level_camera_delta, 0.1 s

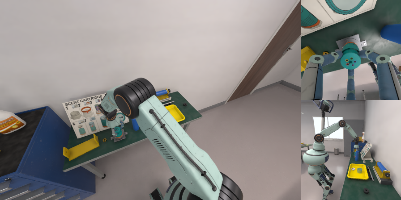R -254 680 403, 0 100 0, 90 0 -43, 49, tips 0 -32 146, 28 15 146, -29 17 147. Base. Camera 776, 0 68 73, 100 0 0

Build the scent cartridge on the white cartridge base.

R500499500500495500510t500495500i505504500m495503500 B500500500
